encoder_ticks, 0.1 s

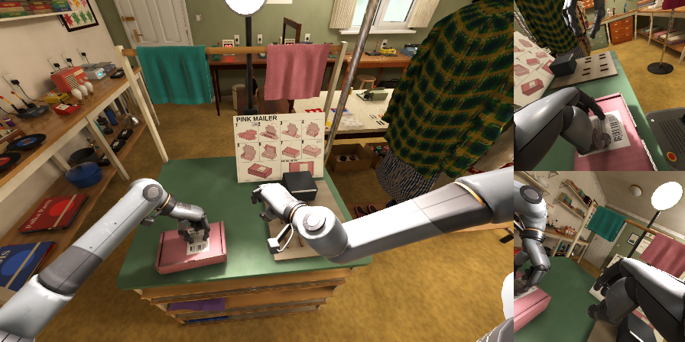R joints 82 76 -119 140 -22 -53 127, 461 -51 1002, 36 29 -89, 86 25 44, 27, tips 17 25 124, 25 68 125, 6 68 124, -15 69 121. L joints 19 45 -25 107 83 -82 -29, 458 153 871, -34 -5 -94, -29 95 6, 14, tips 17 -25 124, 25 -67 125, 6 -44 75, -13 -40 67. Torso joints 694. Base. Head -6 43. Camera 132 -9 1454, 73 -7 -68, -10 -100 0
2986,2909,695,3645,1800,1442,3488,27,17,25,124,25,68,125,6,68,124,-15,69,121,2259,2555,1761,3266,2994,1112,1718,14,17,-25,124,25,-67,125,6,-44,75,-13,-40,67,694,0,0,2048,1984,2537

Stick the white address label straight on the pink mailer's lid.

2986,2908,695,3643,1802,1443,3488,27,17,25,124,26,68,126,6,68,124,-15,69,121,2258,2555,1760,3265,2994,1112,1717,14,17,-25,124,25,-67,125,6,-44,75,-13,-40,67,693,0,0,2048,1985,2537
